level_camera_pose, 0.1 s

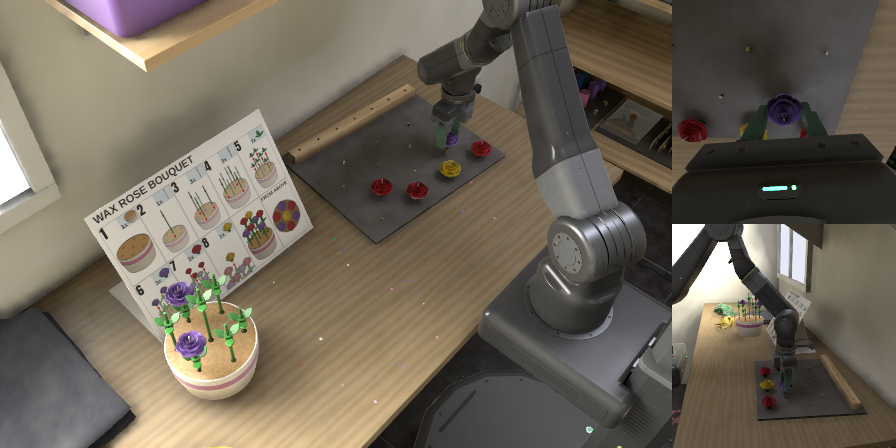R 272 1106 1235, 0 100 0, 67 0 74, 48. Base. Camera 1988, 0 76 65, 100 0 0
R568776559500600500567500574048 B500500500

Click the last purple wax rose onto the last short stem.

R564771554500600500567500574042
